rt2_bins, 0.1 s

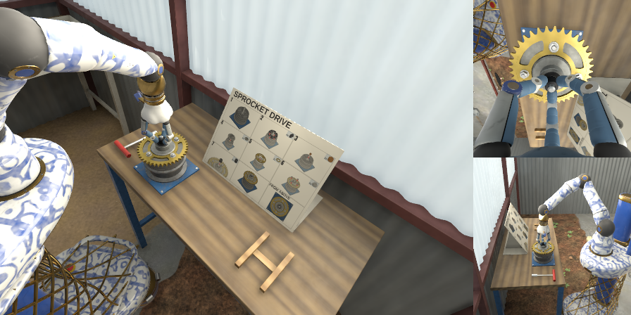R 309 -321 154, 1 0 -100, 47 -88 1, 17, tips 0 -17 147, 14 8 146, -14 8 146. Base. Camera -305 -621 756, 69 6 -72, 15 -99 7

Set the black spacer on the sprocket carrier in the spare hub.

0 128 128 128 128 128 128 222 128 128 128 129 129 128 127 129 128 128 128 128
